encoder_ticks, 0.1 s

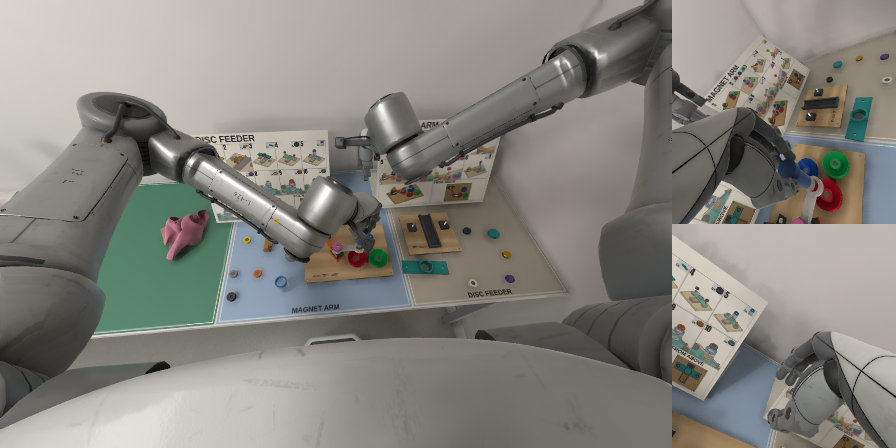R joints 97 57 -110 134 42 -71 118, 574 -123 262, 1 0 -100, 100 -9 0, 40, tips 14 23 134, 25 79 136, 7 79 135, -11 43 71. L joints 81 29 -99 134 28 -71 91, 418 -101 197, 0 0 -100, -70 71 0, 20, tips 15 -30 134, 27 -66 136, 6 -66 135, -11 -47 60. Torso joints 807. Base. Head -5 57. Camera 126 -7 692, 54 -5 -84, -9 -100 0
3154,2695,796,3576,2527,1245,3392,40,14,23,134,25,79,136,7,79,135,-11,43,71,2968,2382,924,3576,2363,1236,3081,20,15,-30,134,27,-66,136,6,-66,135,-11,-47,60,807,0,0,2048,1991,2696

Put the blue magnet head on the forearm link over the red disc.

3154,2695,796,3575,2527,1245,3392,40,14,23,134,25,79,136,7,79,135,-11,43,71,2962,2379,921,3570,2357,1237,3079,5,16,-51,127,24,-53,131,6,-59,132,-11,-47,60,807,0,0,2048,1992,2696
